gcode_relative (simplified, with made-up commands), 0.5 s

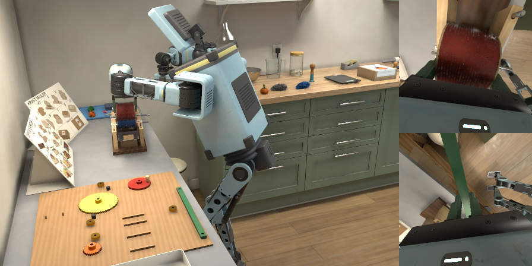R 435 -273 1005, 0 -1 -100, -99 -13 0, 19. L 555 -14 977, 4 3 -100, -82 -56 -5, 100. Base. Camera -607 1741 1620, 36 -86 -36, -93 -37 -4

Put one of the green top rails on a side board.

T1 G91 G1 X0.0 Y0.0 Z0.0 A0.0 B0.0 C0.0 S0.3
T2 G91 G1 X0.1 Y1.2 Z-6.3 A-0.8 B0.9 C0.0 S89.8
